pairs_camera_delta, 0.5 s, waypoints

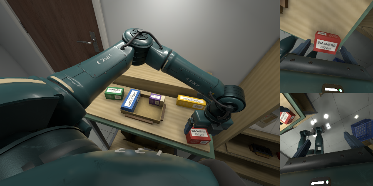R 393 187 151, 0 70 72, 83 40 -39, 110. L 247 161 449, 0 70 72, 100 5 -5, 99. Base. Head 34 46. Camera 510, 0 -70 -71

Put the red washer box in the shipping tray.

R: position x=+0 y=+0 z=+0 | L: position x=+0 y=+10 z=+10 rotation rx=+0.0 ry=-0.4 rz=+0.3 | base forward=+0 left=+0 turn_left=+0.0 | head pan=-0.2 tilt=+0.0
